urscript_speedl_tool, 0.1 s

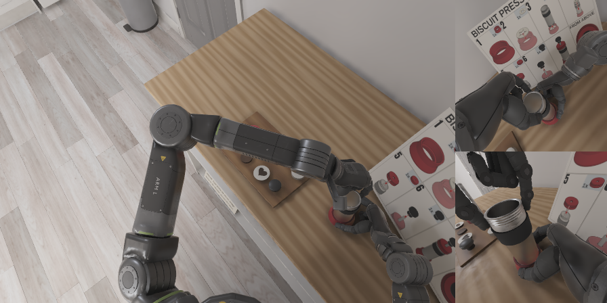R 209 922 290, -68 64 36, 47 -1 88, 57, tips 16 9 124, 24 79 125, 7 84 125, -10 43 56, -22 41 51. L 204 807 292, 4 99 -17, -97 -1 -26, 29, tips 16 -16 124, 15 -76 125, 6 -45 63, -10 -42 57, -22 -41 51. Base. Camera 1804, -11 87 48, 99 13 0

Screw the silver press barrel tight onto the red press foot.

speedl(in_tool([0.000, 0.000, 0.000, 0.00, 0.00, 0.00]), a=5) # right
rq_move(142) # right
set_thumb([0.000, 0.000, 0.000]) # right
set_index([0.000, 0.000, 0.000]) # right
set_middle([0.000, 0.000, 0.000]) # right
set_ring([0.000, 0.000, 0.000]) # right
set_little([0.000, 0.000, 0.000]) # right
speedl(in_tool([-0.003, -0.002, -0.002, -0.33, 0.03, 1.54]), a=5) # left
rq_move(218) # left
set_thumb([0.000, 0.000, 0.000]) # left
set_index([-0.003, -0.010, 0.000]) # left
set_middle([0.000, 0.000, 0.000]) # left
set_ring([0.004, -0.013, -0.012]) # left
set_little([0.000, 0.000, 0.000]) # left
set_base([0.000, 0.000, 0.00])
